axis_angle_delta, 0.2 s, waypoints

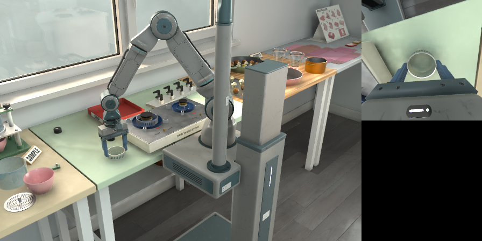R 320 341 31, -1 -1 -100, 17 99 -1, 74. Base. Camera -801 1013 795, 66 -61 -44, -69 -73 -1

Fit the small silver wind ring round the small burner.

position: 0.2 -1.7 3.3; rotation: -0.01 0.00 -1.00 1.5; gripper: 6.2
base: 0.0 0.0 0.0
